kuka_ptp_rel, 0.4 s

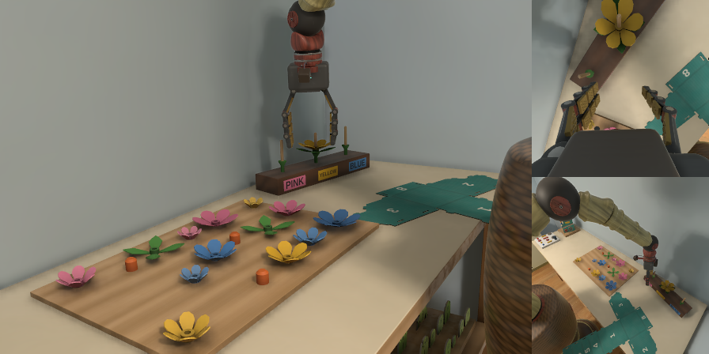R joints 14 34 27 71 -6 43 44, 707 -192 133, 6 -9 -99, -81 -59 1, 88. Torso joints 256. Base. Camera -35 701 350, 69 -68 -26, -71 -70 -5

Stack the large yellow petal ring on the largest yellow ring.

PTP_REL {A1 -5.99, A2 -8.32, A3 5.18, A4 10.18, A5 -1.90, A6 -6.54, A7 10.60}
